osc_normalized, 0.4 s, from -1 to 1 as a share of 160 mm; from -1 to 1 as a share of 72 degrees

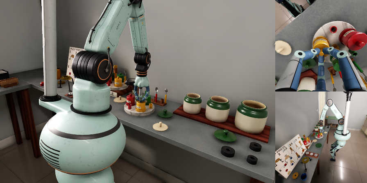R 366 29 856, 0 0 -100, 89 46 0, 9, tips 0 -11 145, 11 6 145, -11 6 146. Base. Camera -534 -571 1322, 77 53 -36, 58 -82 2

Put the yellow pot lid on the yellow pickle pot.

[0.002, -0.001, 0.011, 0.000, 0.000, 0.000, 0.89, 0.000, -0.074, 0.040, 0.097, 0.057, 0.056, -0.096, 0.054, 0.056, 0.000, 0.000, 0.000]
